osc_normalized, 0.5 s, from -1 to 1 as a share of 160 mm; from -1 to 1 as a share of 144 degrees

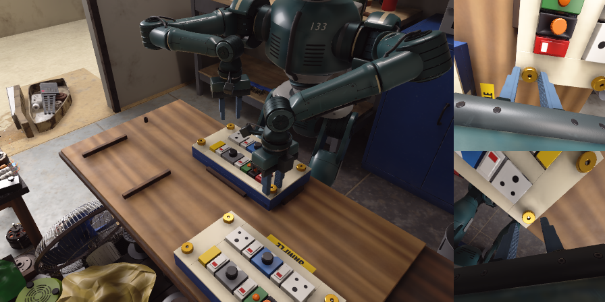R 319 -102 107, 0 1 -100, 72 -70 0, 37. L 491 147 74, 0 1 -100, -96 28 0, 31. Base. Camera 1070 424 672, -64 -46 -61, -58 81 0

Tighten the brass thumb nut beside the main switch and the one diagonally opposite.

[0.001, 0.007, -0.067, -0.001, 0.001, 0.061, 0.33, 0.000, 0.000, 0.000, 0.000, 0.000, 0.000, 0.44, 0.000, 0.000, 0.000]
